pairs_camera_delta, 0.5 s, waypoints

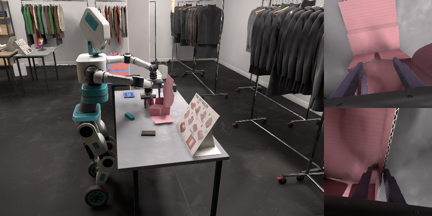R -130 -11 2163, -9 69 72, -98 7 -20, 30. L -68 -103 2219, 5 97 26, 98 -10 18, 77. Base. Camera 1628, 1 -92 -38

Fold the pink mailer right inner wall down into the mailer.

R: position x=+15 y=-60 z=-67 rotation rx=-5.1 ry=-5.8 rz=-7.1 | L: position x=+0 y=+10 z=+6 rotation rx=+0.0 ry=-0.6 rz=+1.4 grip=-8 | base forward=+0 left=+0 turn_left=+0.0
